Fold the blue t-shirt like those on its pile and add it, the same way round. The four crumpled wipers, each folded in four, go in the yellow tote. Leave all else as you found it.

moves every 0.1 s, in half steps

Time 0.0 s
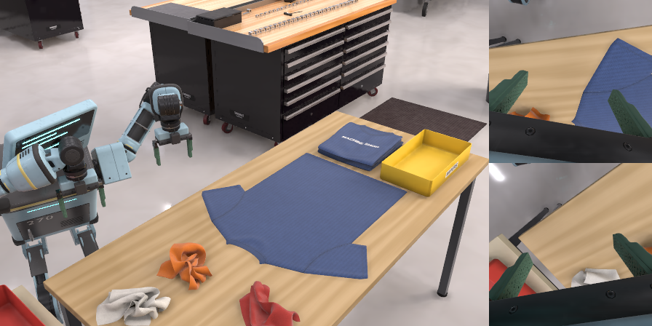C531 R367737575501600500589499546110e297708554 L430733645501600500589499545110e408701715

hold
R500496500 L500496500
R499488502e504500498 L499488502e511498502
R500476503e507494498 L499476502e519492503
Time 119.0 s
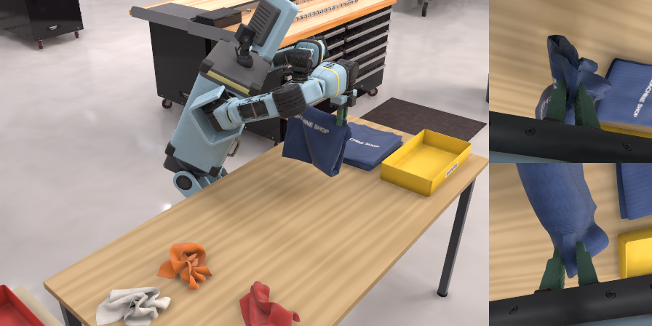C531 R588719685500600500567500575016e532671632 L550719720499600500567500574012e574679791

hold
hold
hold
hold
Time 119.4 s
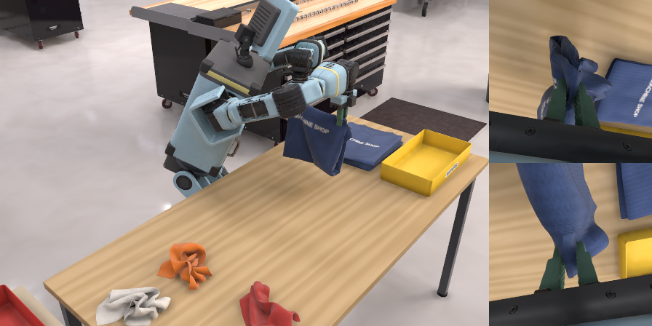C531 R588719685500600500567500575016e532671632 L550719720499600500567500574012e574679791

hold
hold
hold
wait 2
B503504500
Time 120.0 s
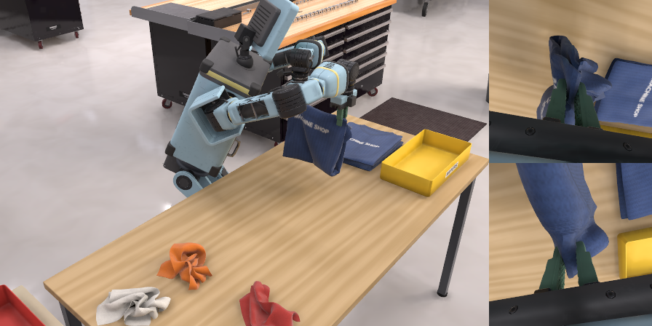C531 R588719685500600500567500575016e532671632 L550719720500600500567500574012e574679791

B509511500
B514519500
L506500505 B519525500
B523529499
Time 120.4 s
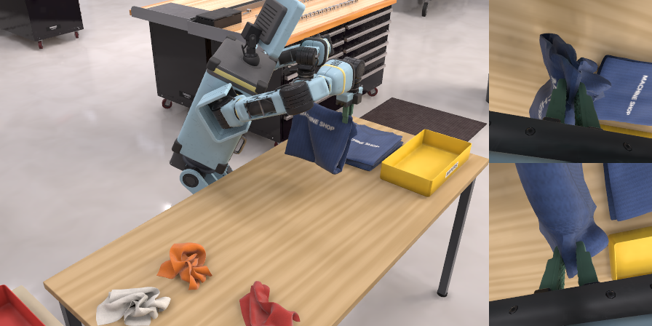C531 R596719693500600500567500575016e539671638 L558719727500600500567500574012e580679797

B525532499
B526534499
B526534500
B525532500
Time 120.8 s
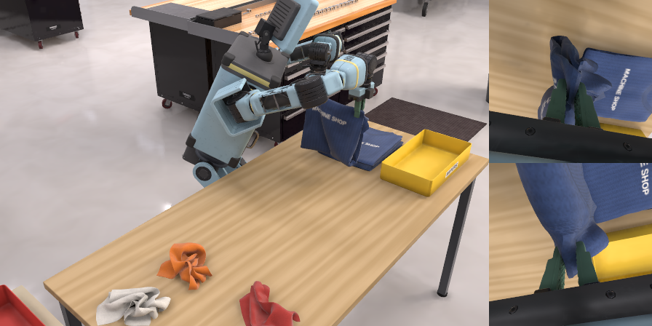C531 R609719705500600500567500574016e552671650 L572719739499600500567500574012e594678808

B523529500
B520525499
B515520499
B510514500
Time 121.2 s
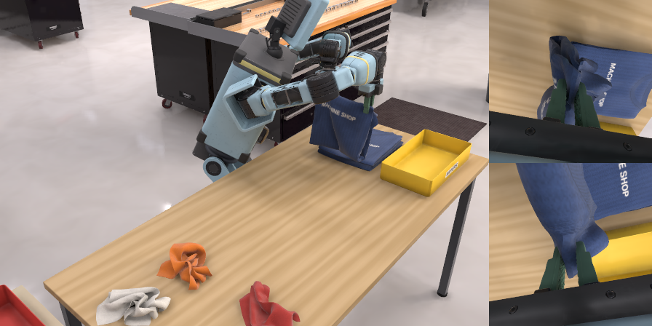C531 R619719713499600500567501574016e563671659 L582719748499600500567501574012e605678818

B505506500
hold
hold
hold
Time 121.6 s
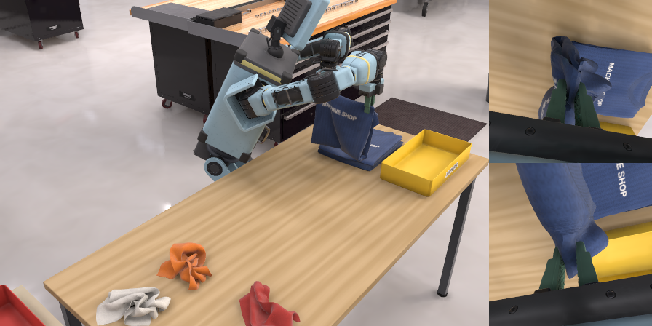C531 R619719713500600500567500574016e564671660 L582719748500600500567500574012e606678819

hold
hold
hold
hold
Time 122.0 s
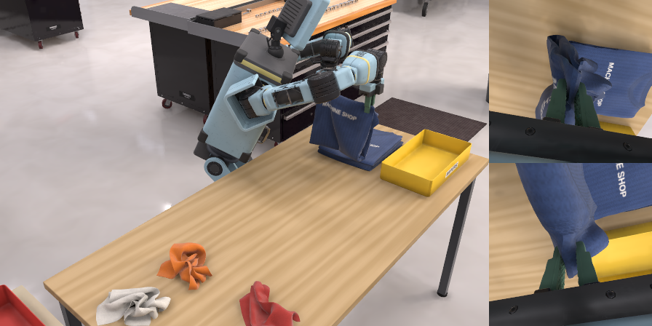C531 R620719713500600500567500574016e564671660 L582719748499600500567500574012e606678819

hold
hold
hold
hold
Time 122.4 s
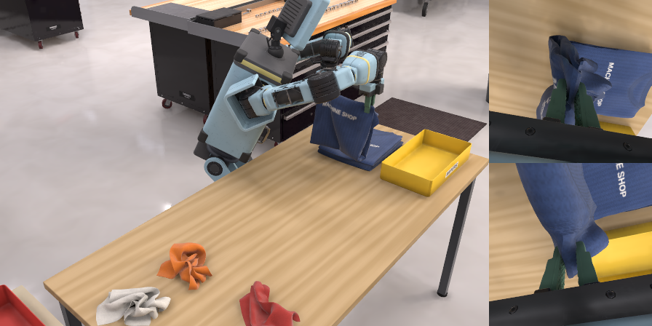C531 R620719713500600500567500574016e564671660 L582719748499600500567500574012e606678819

hold
hold
hold
hold
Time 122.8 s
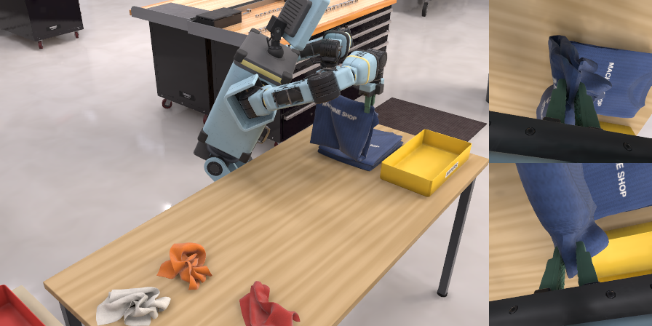C531 R620719713500600500567500574016e564671660 L582719748499600500567500574012e606678819

hold
hold
hold
hold
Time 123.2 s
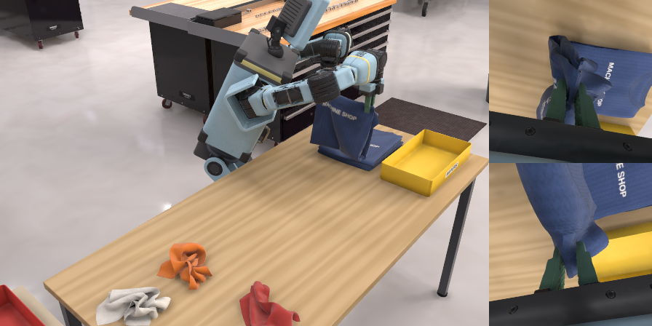C531 R620719713500600500567500574016e564671660 L582719748499600500567500574012e606678819

hold
hold
hold
hold
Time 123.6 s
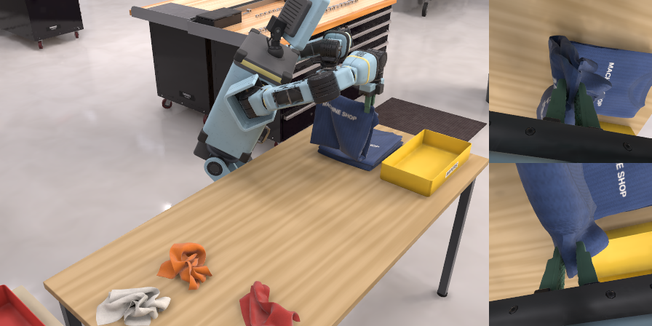C531 R620719713500600500567500574016e564671660 L582719748499600500567500574012e606678819

hold
R506500508 L506500508
R513502519 L512502516
R522506530 L520504528
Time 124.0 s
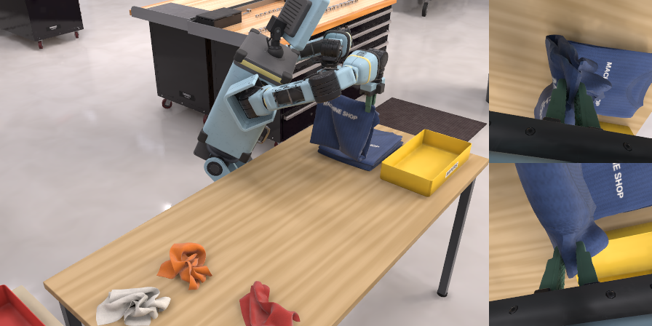C531 R621719716500600500567500574016e565671662 L584719750500600500567500574012e606679821

R528508538 L526508537
R529514539 L528514538
R529520536501500498500 L528520535501498498500
R525530530504500495500 L523528528505498494500
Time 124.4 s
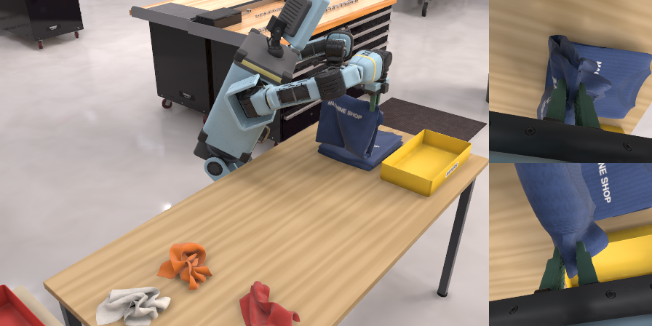C531 R628723724500600501567500574016e571673670 L590723758500600500567499574012e608682829

R520538523507500492500 L520538523508500494500
R517542520508500491500 L518542522509500492500
R518542522511500491500 L520540523509500492500
R523536528512500489500e506516500 L524534527511500491500
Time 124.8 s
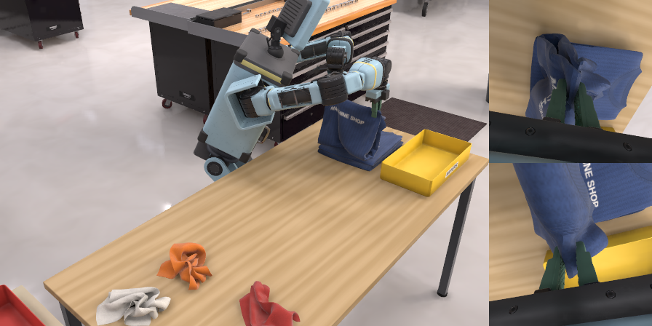C531 R632732728506600507567491574016e574678670 L594732763506600507567491574012e609686832

R528532532512500489500 L528532532512500489500e497488516
R531528535512500489500 L531528535512500489500e491470519
R531526535512500489500 L532524536512500489500
R531526535512500489500 L531526535512500489500
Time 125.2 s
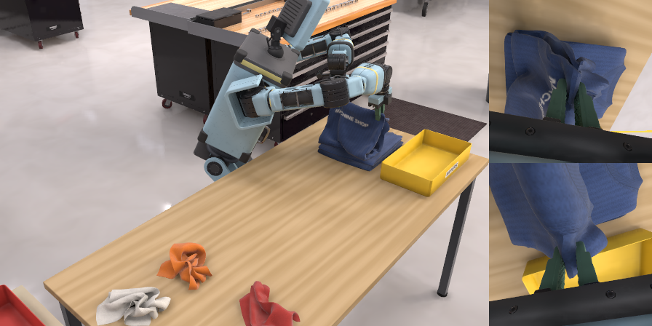C531 R639738736514598515566480573016e576682673 L601738770514598516565479573012e608683836

R531526535512500489500 L531526535512500489500
R531526535513500488500 L531526535511500488500
R529526536513500488500 L531526535512500489500
R529526536513500488500 L529526534512500489500e496490507
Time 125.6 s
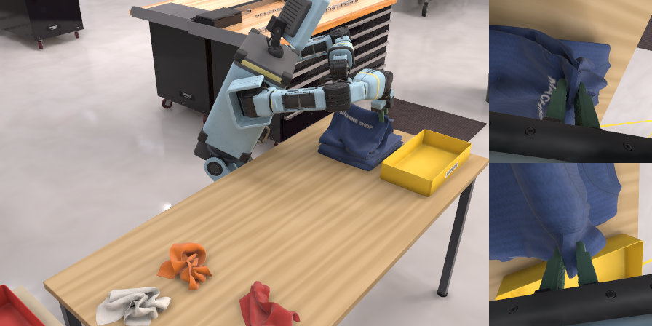C531 R645744743522595524563468570015e579687675 L607744778521595524563468570012e608685839

R529528534512500489500 L530526532513500488500e493476502
R529528534513500488500 L532526533513500488500e496486505
R529530534513500488500 L529528534513500488500e500502503
R530528532515500489500 L529528534513500488500e502506501
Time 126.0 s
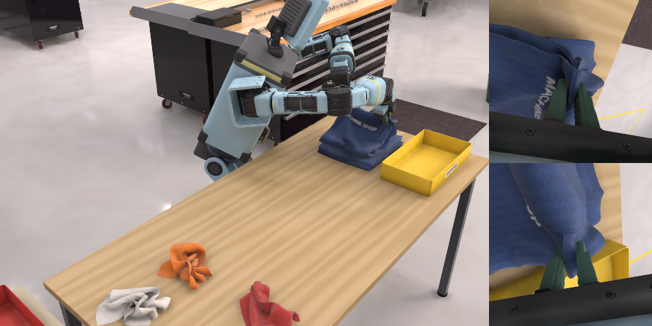C531 R652750750529590532560457567015e581693678 L614750785529590533560456567012e608682840

R526532531515500489500 L526530531513502488500
R526530531515500486500 L527530529513502488500
R525532530515500486500 L526530528513500488500
R520528523512500489500 L520526523512500489500
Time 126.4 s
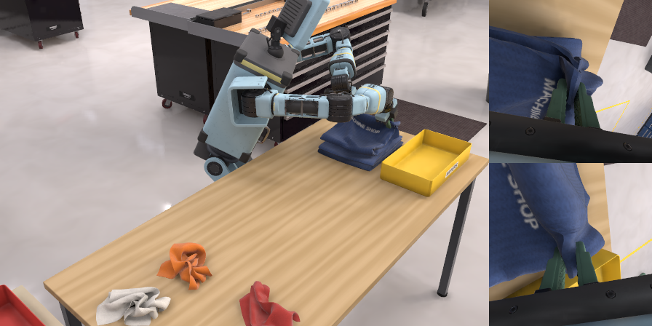C531 R658757757537583541556445562015e583700680 L619757791537583541556445562011e608685840

R514520515509500492500 L514520515508500491500
R506508508505500494500 L506510508505500494500
hold
R500500500
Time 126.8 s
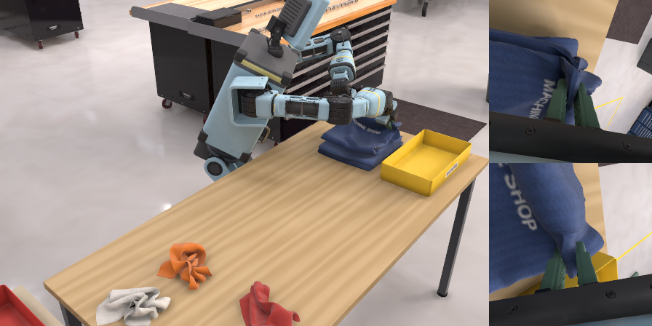C531 R659758758539581543554441561015e583703680 L621758793539581544554441560011e609686839

hold
hold
hold
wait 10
R500506500499500502500 L498508499499500502500
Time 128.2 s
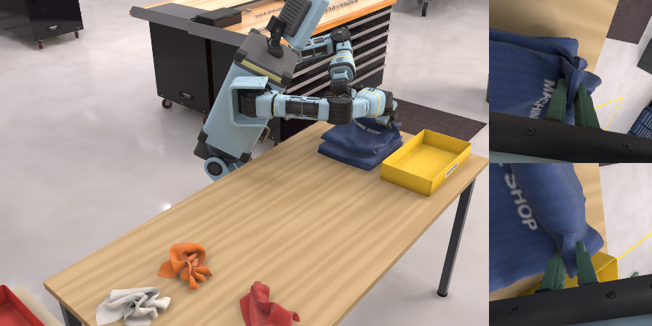C531 R659759758539581543554442561015e583703680 L621759792539581544554441560011e609686839

R498514499497500503500 L498516496497500503500
R495524496496502505500 L497524495493500505500
R494530492493502508500 L495530493492500506500
R492532491492500509500 L491532492491500508500
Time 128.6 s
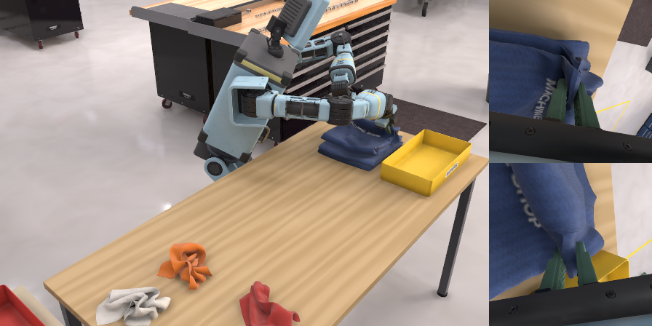C531 R658764757536585540557447563015e583704682 L620764791536584540557446563011e609690840

R491532489489500509500 L491532489488500511500
R488530487485500514500 L488532484482500514500e501518517
R485530484478500518500 L485532484478500518500e499520526
R500500500500500500500 L500500500500500500500
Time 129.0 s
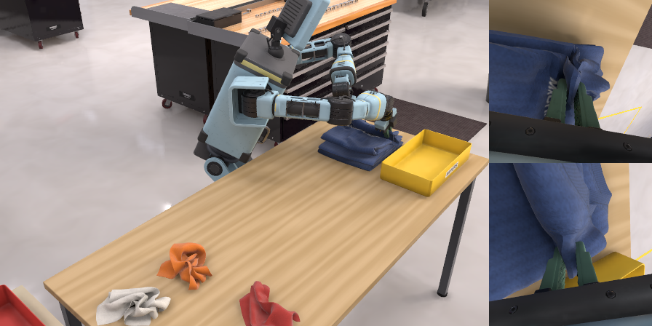C531 R657768755532588535559453565015e584706684 L619768790532588534559453566011e610693841

hold
hold
L500500500
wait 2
R503500497 L503500497 B499501500
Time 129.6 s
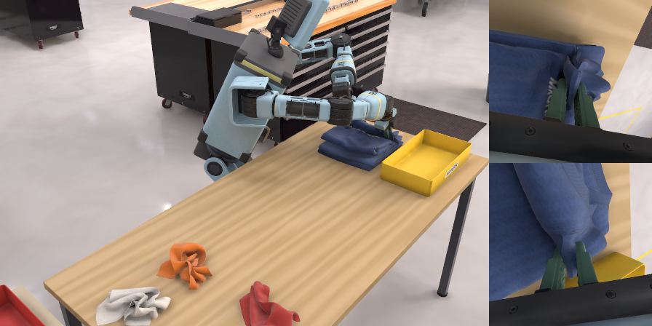C531 R657768755531588535560453565015e584706684 L618768790531589534559453566012e610693841

R507500492 L508500494 B496502500
R512500489 L512500489 B493504500
R515498486 L513500485 B491505500
R518500486 L516500485 B490506500
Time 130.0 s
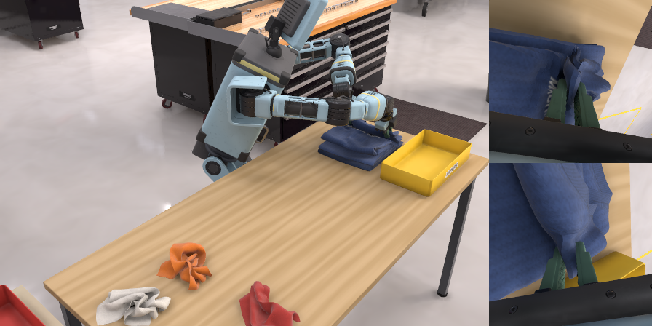C531 R657768755531588535560453565015e582706686 L619768789531589535559453566012e608693841

R519502485 L519500485 B489507500
R517502483 L517500483 B490506500
R513500488 L513500488 B491505500
R511500491 L509500489 B494504500
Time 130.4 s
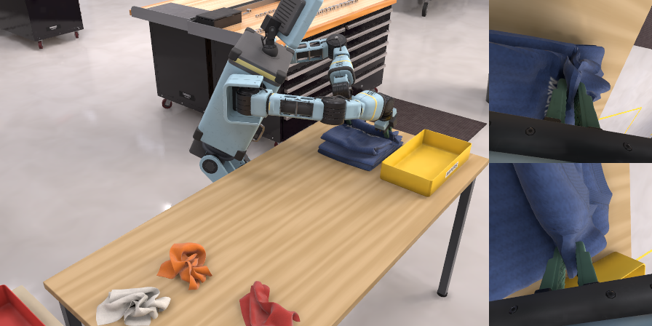C531 R656768755531588535560453565015e578708690 L618768790531589535559453566012e604694842

L505500494
hold
hold
hold
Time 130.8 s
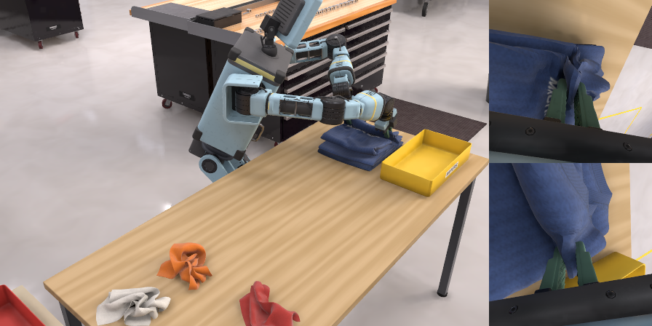C531 R657768755531588535560453565015e578708691 L619768789531589534559454566011e604694842

hold
hold
hold
hold
R495506496496500505500 L495506496496500505500
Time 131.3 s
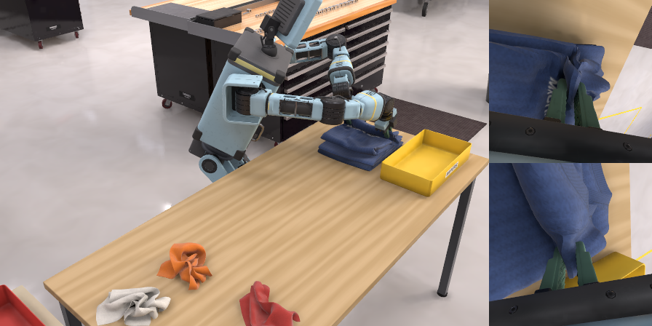C531 R657768755531588535560453565015e578708691 L619768789531589534559453566011e604694842

R492512491491500508500 L491514492491500508500
R489522488482498514500 L488522489484500515500
R486530485476498519500 L488528487478500518500
R486534485472500523500 L488532487475500523500
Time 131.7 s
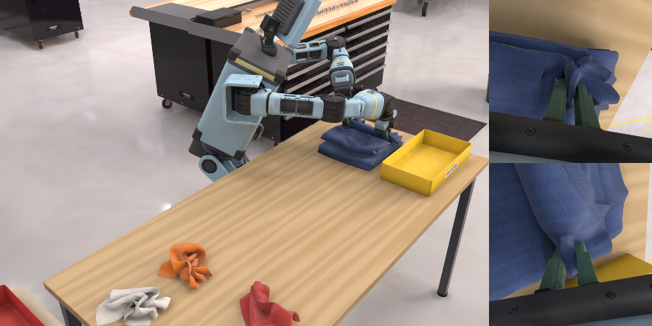C531 R655771753524594526562465570015e579707696 L616772787523594525562466570012e604697846

R488536484470500525500 L488532489473502524500
R489540485475500523500 L491530492479502521500
R491542486480500520500 L492530493484500518500
R491540486485500514500 L494530495490500515500
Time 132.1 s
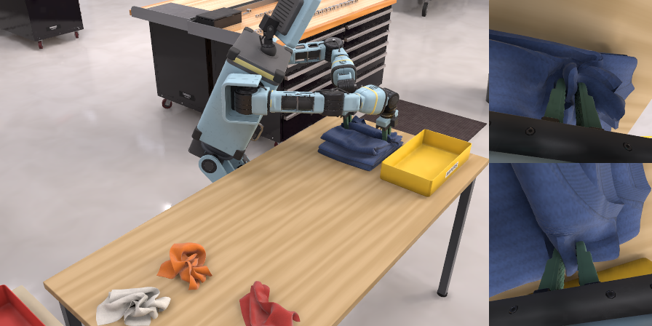C531 R654772753512598514566482573017e581708708 L615773786513599511565483574014e603701853

hold
R492540488
hold
hold
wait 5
